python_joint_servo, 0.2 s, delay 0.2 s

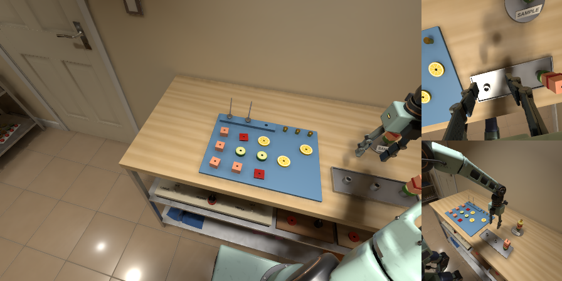R joints 43 34 23 94 -16 55 -16, 499 -236 130, 0 -1 -100, 3 -100 1, 62. Torso joints 389. Base. Camera -8 156 660, 60 18 -78, 28 -96 0
arm.servo_j([0.749, 0.598, 0.393, 1.640, -0.274, 0.954, -0.286])
arm.gripper.move(0.062)
torso.move(0.389)
base.move(0.000, 0.000, 0.000)

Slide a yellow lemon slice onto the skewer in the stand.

arm.servo_j([0.557, 0.639, 0.375, 1.700, -0.296, 0.855, -0.082])
